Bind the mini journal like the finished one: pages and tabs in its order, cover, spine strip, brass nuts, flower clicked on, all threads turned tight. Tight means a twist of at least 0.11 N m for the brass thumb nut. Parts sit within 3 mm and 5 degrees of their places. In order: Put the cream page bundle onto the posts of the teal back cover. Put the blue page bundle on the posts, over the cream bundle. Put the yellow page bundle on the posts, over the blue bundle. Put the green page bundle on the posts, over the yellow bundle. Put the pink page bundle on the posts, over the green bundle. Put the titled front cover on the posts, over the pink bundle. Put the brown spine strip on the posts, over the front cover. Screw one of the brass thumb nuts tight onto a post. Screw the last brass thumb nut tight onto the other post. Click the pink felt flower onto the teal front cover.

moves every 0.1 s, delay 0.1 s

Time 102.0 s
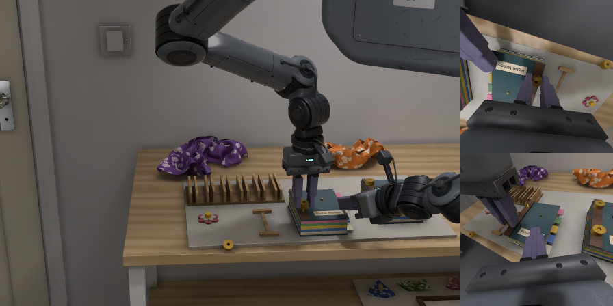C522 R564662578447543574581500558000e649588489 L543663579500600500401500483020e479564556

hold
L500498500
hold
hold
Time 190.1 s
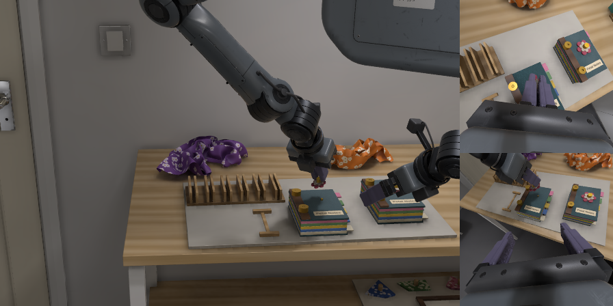C522 R579642551460565565583497555094e680580479 L556655598531579553587500450008e473547564

L502515499500502500500
hold
L499500500
hold
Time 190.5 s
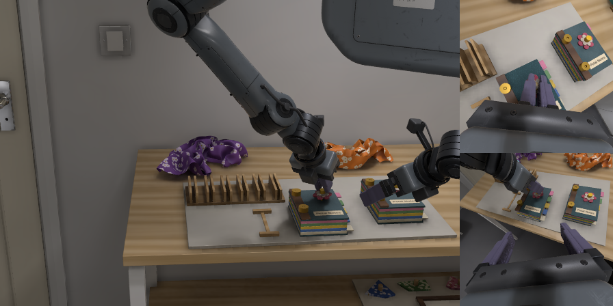C522 R579642551459565564583497555094e680580479 L557661598533579552585500448011e477552565

L500500501
L499502501501500501500
L499504501
L500506500
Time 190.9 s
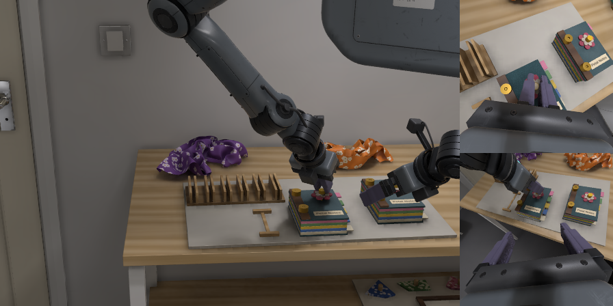C522 R579642551459565564583497555094e680580479 L557661598532579553585501448014e477552565

L501505500
L500504500
L500503500
L500502500
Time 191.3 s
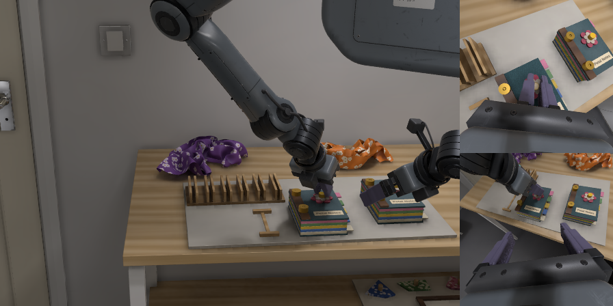C522 R579642551460565564583497555094e680580479 L557663598532579553585501448014e479554565

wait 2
L499502500
L499504500
L499505499
L499505500
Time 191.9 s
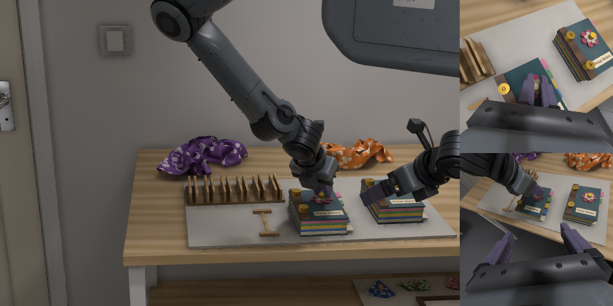C522 R579642551459565564583497555094e680580479 L557664598532578553585500448014e479554565

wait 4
L499503500
L499501500
hold
hold
hold
L499500500500501501520
hold
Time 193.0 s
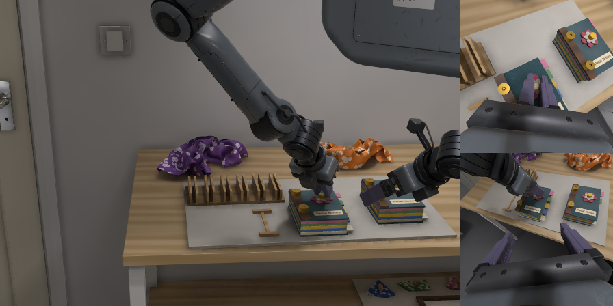C522 R579642551459565564583497555094e680580480 L557664598532578553585501448014e479554565

hold
hold
hold
hold
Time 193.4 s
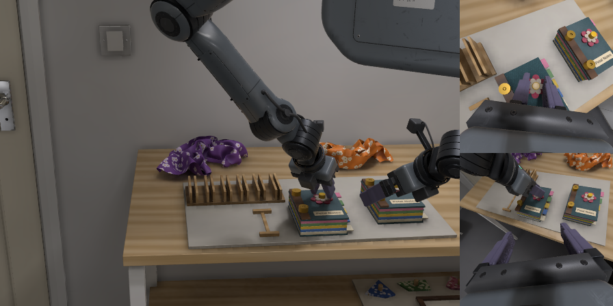C522 R579642551459565564583497555094e680580480 L557664598532579553585501447034e479554565

L501500500
hold
L500494499
L499484498500499500500
L497476492501499501540
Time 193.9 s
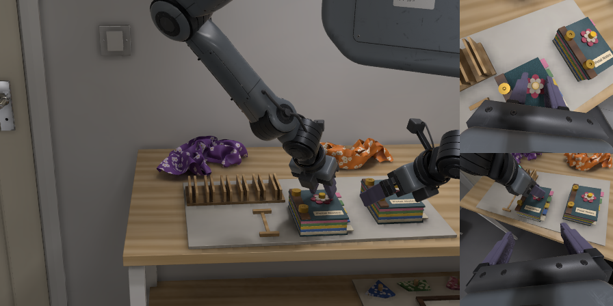C522 R579642551460565564583497555094e680580480 L557663598532579553585501447034e478553565

L494474481502498502540
L491476473502497502540
L490481470502497503540e492494495
L491486474502498503540
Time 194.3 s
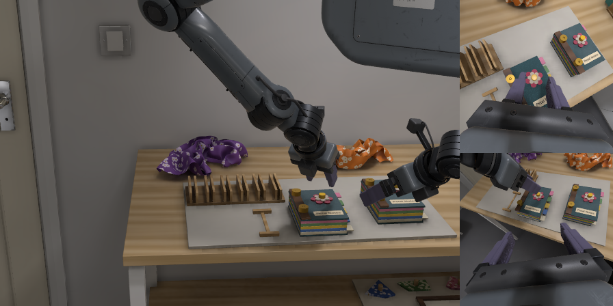C522 R579642551459565564583497555094e680580480 L554652591529578555586504450050e472548563

L494491481502498502530
L496495488
hold
hold
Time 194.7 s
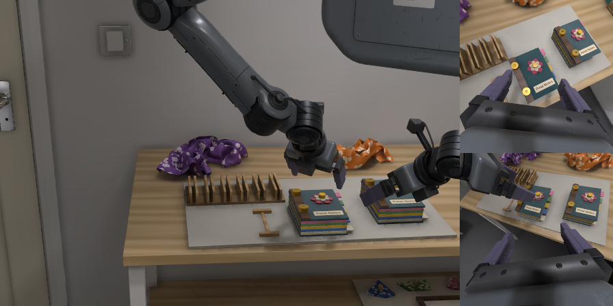C522 R579642551459565564583497555094e679580479 L551647582524578558588508452094e471548561

hold
hold
hold
hold
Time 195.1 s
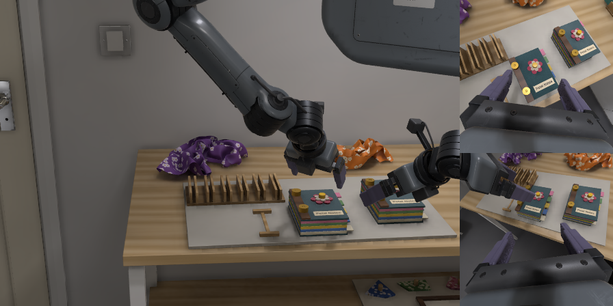C522 R579642551459565564583497555094e679580479 L551647582524578558588508452094e471548561

hold
hold
hold
hold
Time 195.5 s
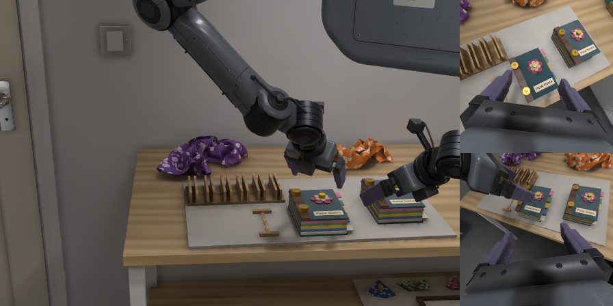C522 R579642551459565564583497555094e679580479 L551647582524578558588508452094e471548561

done
